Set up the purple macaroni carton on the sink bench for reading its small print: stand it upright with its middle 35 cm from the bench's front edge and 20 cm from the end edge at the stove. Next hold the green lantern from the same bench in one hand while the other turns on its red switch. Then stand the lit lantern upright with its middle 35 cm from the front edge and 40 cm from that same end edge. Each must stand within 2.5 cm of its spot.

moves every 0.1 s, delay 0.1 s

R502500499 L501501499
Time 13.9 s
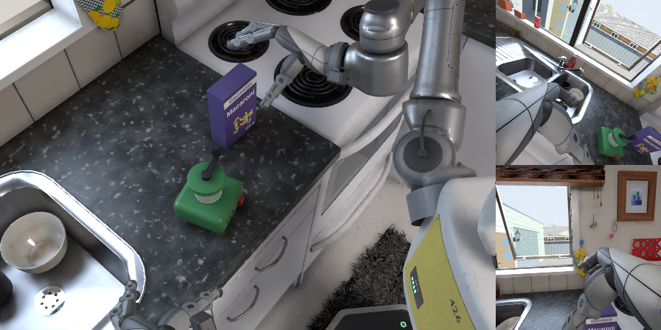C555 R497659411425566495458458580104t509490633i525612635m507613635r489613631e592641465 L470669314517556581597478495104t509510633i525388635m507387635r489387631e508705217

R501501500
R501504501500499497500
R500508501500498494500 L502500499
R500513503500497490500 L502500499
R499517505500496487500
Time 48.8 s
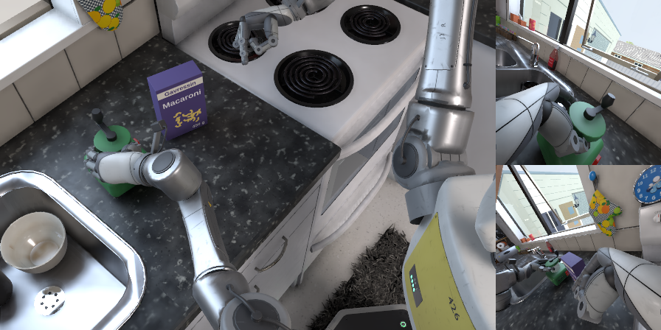C555 R494698461470554421406500535000t523548587i519552634m507547580r489543571e588622451 L422719414475557578595500531054t513483634i525411635m507415635r489419631e500688302

L504505494506500498500t500466491e498504493
L503505495505500499500t500466491e499501496
L503503497t500466491e500497502
L502501498501500500500t499466491e501497503
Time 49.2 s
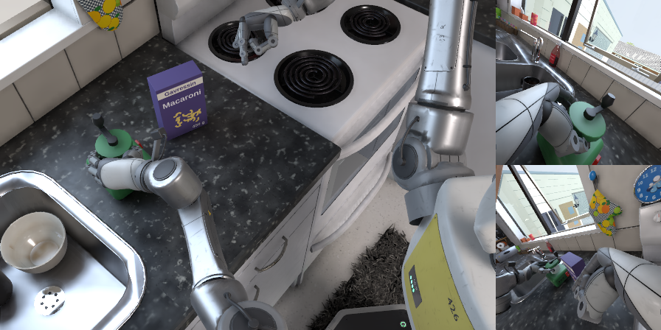C555 R494698460470554421406500535000t523548587i519552634m507547580r489543571e589623451 L423721412476553581595496531054t513483634i525411635m507415635r489419631e499690300

Lt499466491
Lt499467491
Lt499467491
L502502499t499474494i500511499m499510498
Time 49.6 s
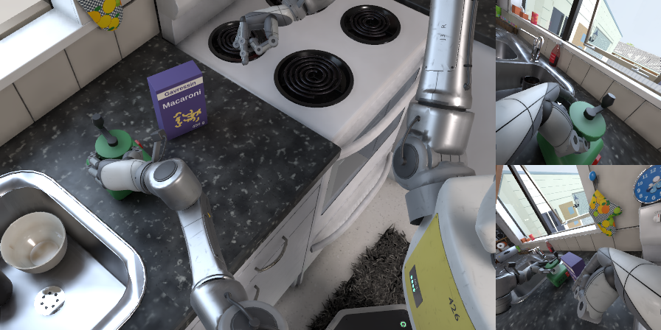C555 R495698461470554421406500535000t523548587i519552634m507547580r489543571e588622451 L423721412476552582595496531054t513483634i525411635m507415635r489419631e499689299

L502501499t499491499i500504500m500503500
Lt500501500i500499500m500500501r500499500
Lm500499500
L502500499r500499500
Lt500501500i500499500m500499499r500498500
Lt500502500i500497500m500498500r500497500
Lt499507500i500493500m500494500r500491500
Lt499509500i500490500m500491500r500488500
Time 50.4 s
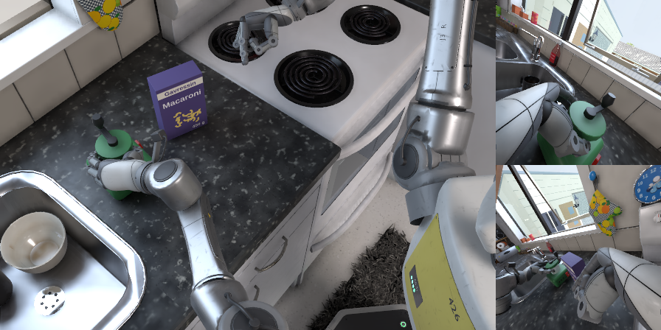C555 R495698461470554421406500535000t523548587i519552634m507547580r489543571e588623451 L423721412476552582595496531060t513486634i525408635m507412635r489416631e499689300

Ri500498500 Lt498510500i500490500m500490500r500487500
Rt499500508i499507502m500500504r500500501 Lt499509500i500491500m500490500r500489500
Rt496493529i500528505m499503521r500498514 Lt499509500i500493500m500490500r500490500
Rt491469545i501546504m498526545r499513543 Lt498510500i500493500m500490500r500490500
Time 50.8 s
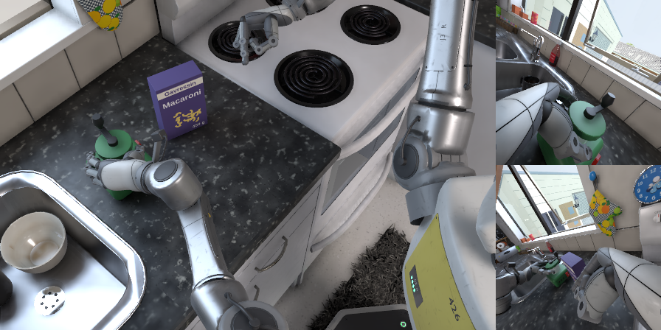C555 R495698461470554421406500535000t522548589i518552635m507547581r489543572e588623451 L423721412476552582595496531084t511498634i525395635m507400636r489400631e499689300

Rt488445535i505547499m499550546r499546556 Lr500493500
Rt491452515i506529497m501558528r500563541 Lm500497500r500496500
Rt496474500i505516496m502538508r501548514
Rt499491498m501518501r501522500 Li500501501
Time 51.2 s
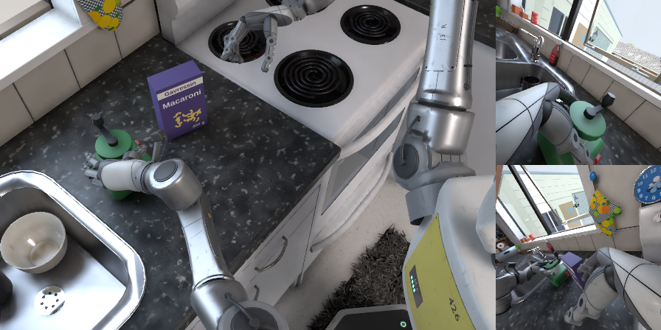C555 R495698461470554421406500535086t510498635i522606637m505595635r488585632e588623451 L423721412476552582595496531102t509507634i525388635m507390636r488390631e499689300

Rm500506500r500512498 Li500502501
L502498498
L503489492i500501500
L505478486e494488485
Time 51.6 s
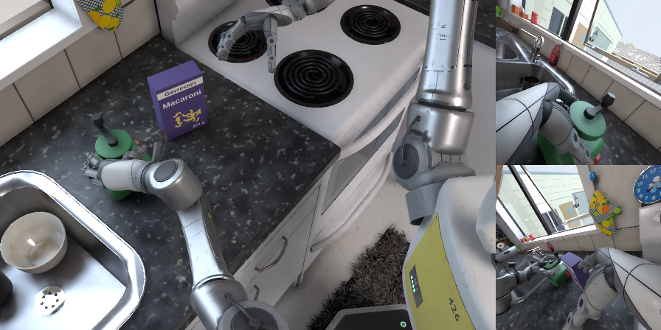C555 R495698461470554421406500535104t509490633i525612635m506612636r489612632e588623451 L423721412476552582595496531101t509507634i525390636m507390636r488390631e499689299

L505468487e494486487
L504460490
L504455493
L504456493
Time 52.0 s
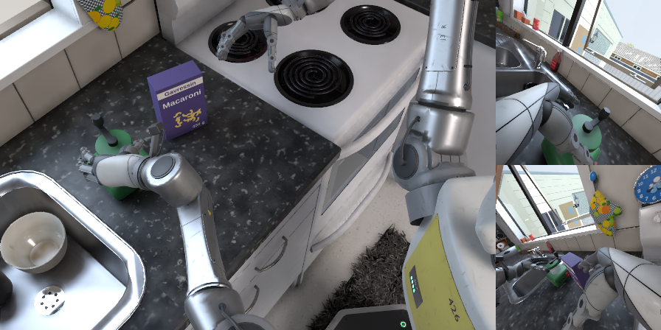C555 R494697460470554421406500535104t509490633i525612635m506613636r488613632e588622451 L424708407476552582595496531101t509508634i525390635m507390636r488390631e497683293

L504456488e500467492
L504459479e499467483
L506470465e497475466
L508481452
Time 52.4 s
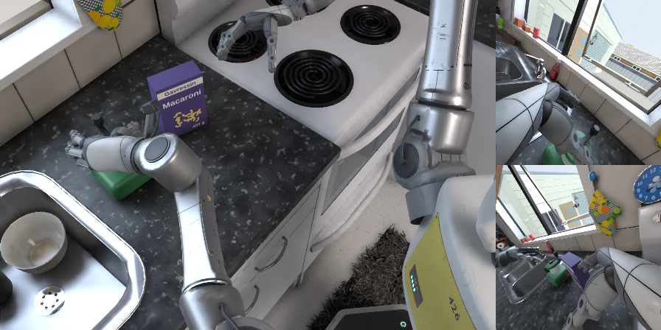C555 R495698461470554421406500535104t509489633i525612635m506613636r488613632e588622451 L426689402475552582595496531101t509508634i525390635m507390636r488390631e496670286

L509487446
R501500499 L509490445e500489447
L509491448
L508492453
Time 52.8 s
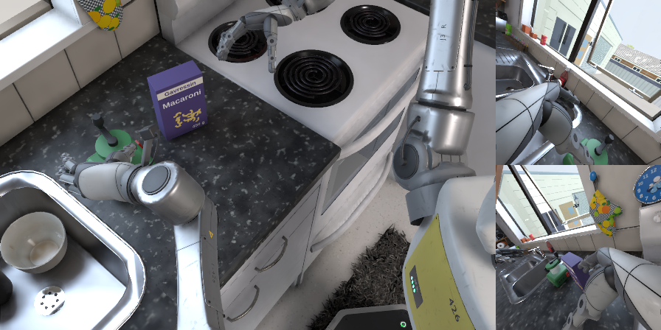C555 R494697460470554421406500535104t509489633i525612635m506613636r488613632e588623451 L429682381475552582595497531101t509508634i525390635m507390636r488390631e495665264

L505496471
L502499489
hold
hold
